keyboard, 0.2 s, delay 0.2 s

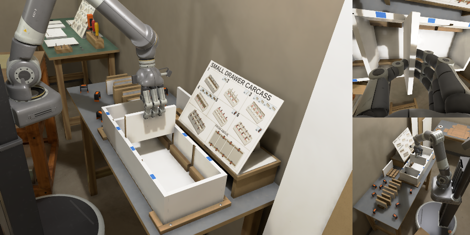R -70 605 1087, 10 98 -18, 48 -21 -85, 10, tips 0 -18 175, 30 15 178, 0 15 178, -30 14 178. Base. Camera 835, 2 50 87, 100 -5 0

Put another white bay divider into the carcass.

> a1 f32 x10
